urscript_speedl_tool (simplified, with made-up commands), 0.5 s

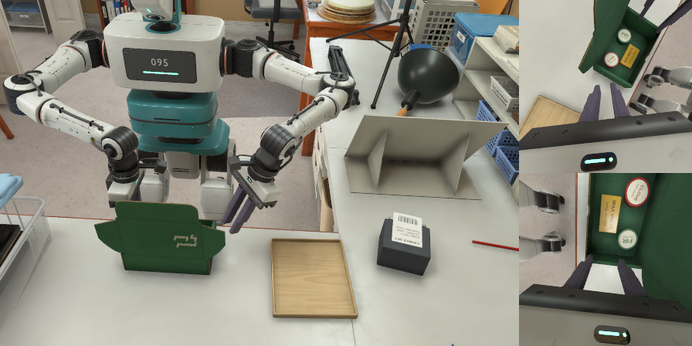R -300 794 766, -4 100 0, -6 0 -100, 59. L -41 741 726, -39 92 -6, -56 -18 81, 23. Base. Camera 871, 2 62 78, 100 -4 0

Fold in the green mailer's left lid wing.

right: speedl(in_tool([0.000, 0.000, 0.000, 0.00, 0.00, 0.00]), a=5)
right: rq_move(137)
left: speedl(in_tool([0.016, -0.052, -0.029, -0.09, 0.03, 0.71]), a=5)
left: rq_move(223)
set_base([0.000, 0.000, 0.000])
